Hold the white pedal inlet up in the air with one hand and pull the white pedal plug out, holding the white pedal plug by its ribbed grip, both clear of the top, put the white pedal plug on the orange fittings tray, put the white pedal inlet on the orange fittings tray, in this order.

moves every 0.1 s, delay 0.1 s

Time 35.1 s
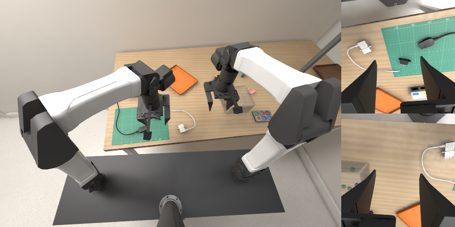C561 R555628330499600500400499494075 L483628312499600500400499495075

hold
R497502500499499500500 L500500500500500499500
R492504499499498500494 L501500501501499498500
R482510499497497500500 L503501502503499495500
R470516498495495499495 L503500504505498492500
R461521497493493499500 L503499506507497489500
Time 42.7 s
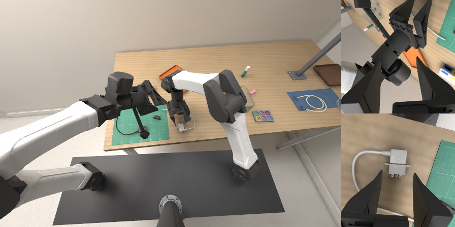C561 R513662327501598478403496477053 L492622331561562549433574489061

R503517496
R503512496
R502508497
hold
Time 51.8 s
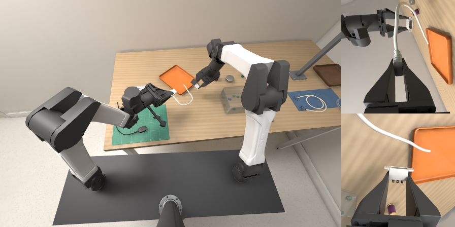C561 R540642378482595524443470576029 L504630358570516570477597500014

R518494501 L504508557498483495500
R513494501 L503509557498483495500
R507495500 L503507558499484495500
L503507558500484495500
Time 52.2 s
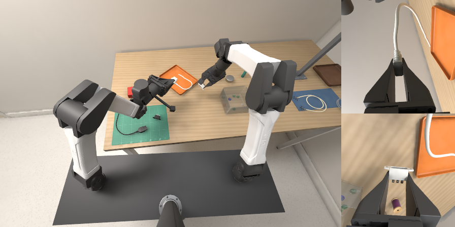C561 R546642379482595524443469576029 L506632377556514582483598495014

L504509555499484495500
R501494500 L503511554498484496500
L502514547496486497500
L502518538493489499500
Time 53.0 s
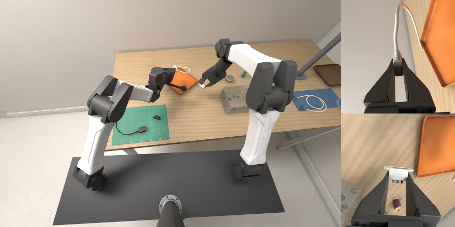C561 R547642379482595524443470576029 L507644409527528592490596474014

L500530501481499505500
L500528501480499505500
L499528501480499505500
L498529500480499505500
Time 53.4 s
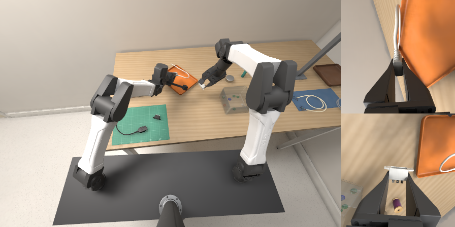C561 R547642379482595524443470576029 L508654409523553582483585450014

L496530500480499504500
L495527500482499504500
L496523500486499503500
L497519500491499502500
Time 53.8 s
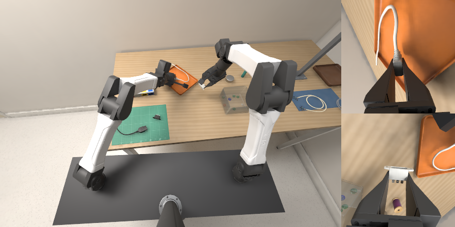C561 R547642379482595524443470576029 L507665408519573566478568430014

L498517500495499500500
L497517499
L496520498
L494524496
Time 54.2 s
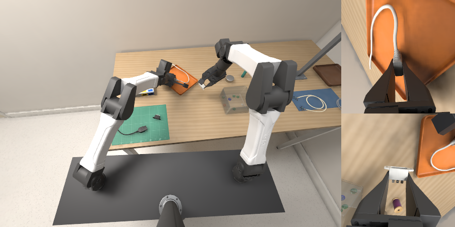C561 R547642379482595524443470576029 L507667409519575564479566428014

hold
hold
L497509497498500501510
L501495501501500499521
L501493502501500499500
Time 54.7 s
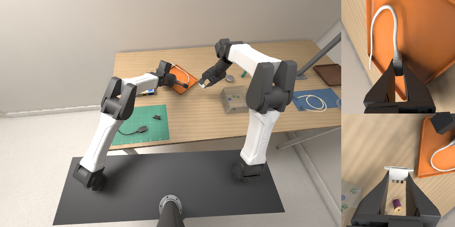C561 R547642379482595524443470576029 L508666410520573565479568430020

L499493502
L499492500
L500490498502500499500
L498486495
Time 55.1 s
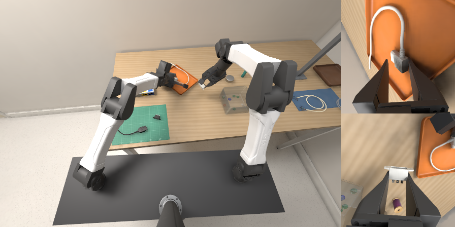C561 R547642379482595524443470576029 L508666409520574565479568429035

L496483491
L494478487
L494474483
L494471479
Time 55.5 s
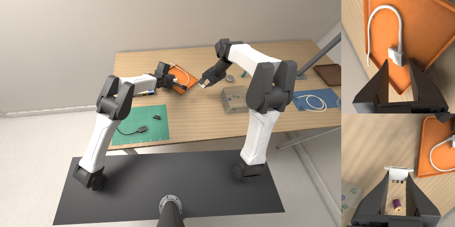C561 R547642379482595524443470576029 L506663405520573565479568430035

L495470477
L497474481
L499480487
L500486494
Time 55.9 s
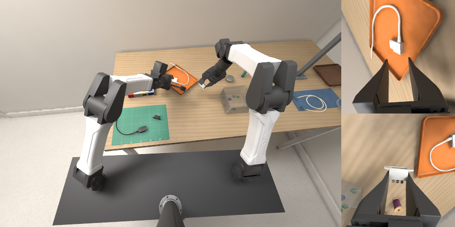C561 R547642379482595524443470576029 L504656397520573565479568430035

hold
L500493499
hold
R500494501501500501500 L500493499
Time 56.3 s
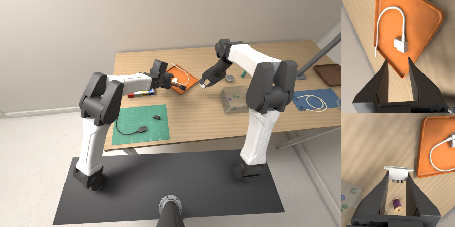C561 R547642379482595524443470576029 L504654396520573565479569430035

R497497504501502502500 L498488497
R493500510500504503500 L495482493
R487504520500509504500 L489472488
R481509529499513506500 L483465485
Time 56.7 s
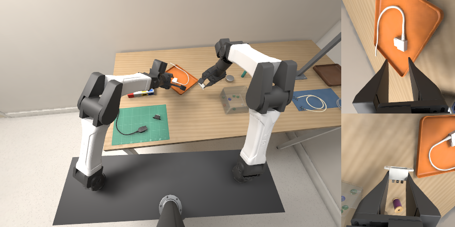C561 R546642379481595524444469577029 L503653395520573565480569430035

R476514533498516507500 L480464484
R473517536497518508500 L479469486
R471517537497519509500 L484479489
R471517536497519509500 L490488492
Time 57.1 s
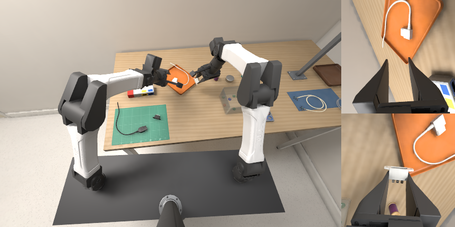C561 R538646392479594528465466587029 L497640390521572567480570431035

R472519534497518509500
R472522532496517509500
R476526526496514507500
R480529519496511505500
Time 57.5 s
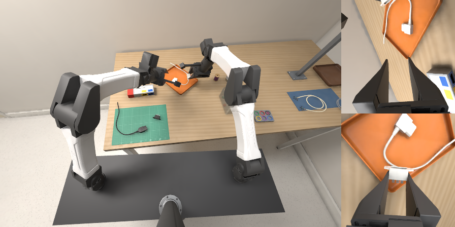C561 R528651406475592532492466594029 L495638388520572567480570431035

R486531510496507503500
R492531502496504502500
R496529497496502501500
R497521497498501500500
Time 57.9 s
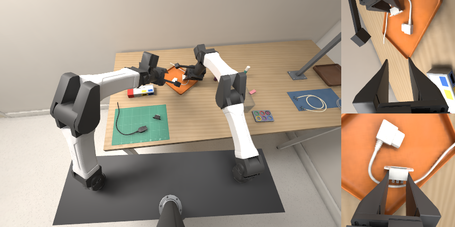C561 R523662412474591531504469595029 L495638388520572567480570431035

R497518496
R498519494
R500520491
hold
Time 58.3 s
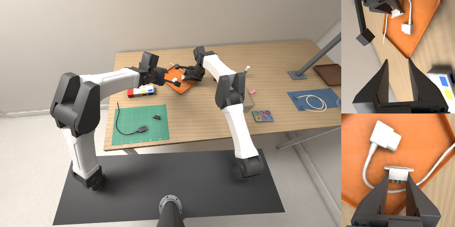C561 R522663414473590534506466594029 L495638388520572567480570431035

hold
R499505495498500499510
R498492501501500500513
R498492501
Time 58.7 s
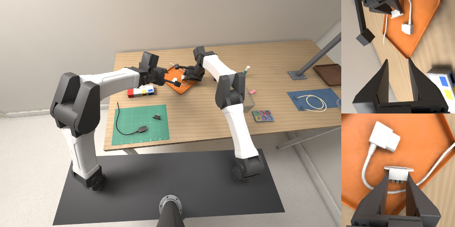C561 R522663414472589535506465594034 L495638388520572567480570431035

R497493500
R497488503502500500500
R499485503
R501477500
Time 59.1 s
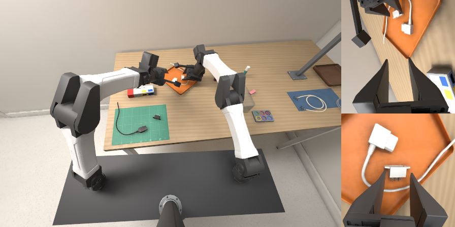C561 R521661414472589535506466594042 L495638388520572567480570431035

R504465497
R511454492
R518448487
R525448484
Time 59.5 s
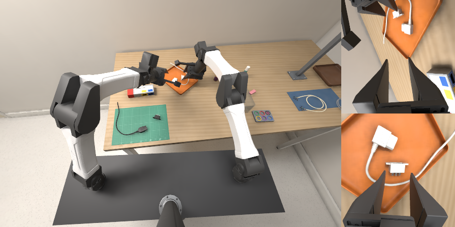C561 R523653412472590534506466594042 L495638388520572567480570431035

R528452484
R523463485
R516477487
R508489491
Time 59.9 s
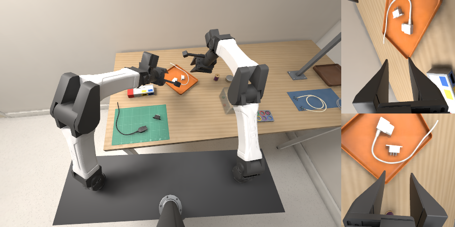C561 R533636407472589537506463593042 L495638388520572567480570431035

hold
R501493497
hold
hold
